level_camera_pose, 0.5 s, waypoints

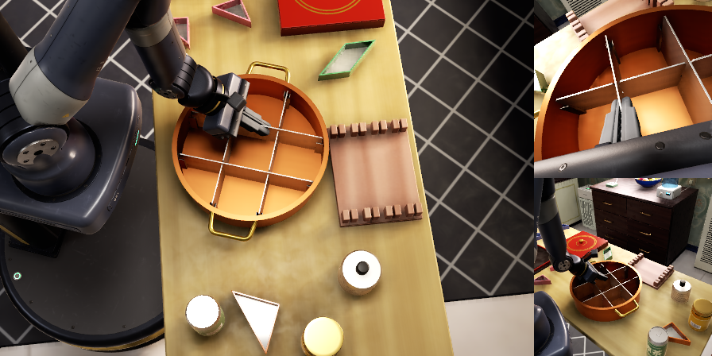R -14 1220 503, 68 72 -15, -21 0 -98, 2. Base. Camera 2042, 0 95 31, 100 0 0
R496805376568572485479500402002 B500500500

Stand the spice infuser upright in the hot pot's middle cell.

R496806376567573485479500402022
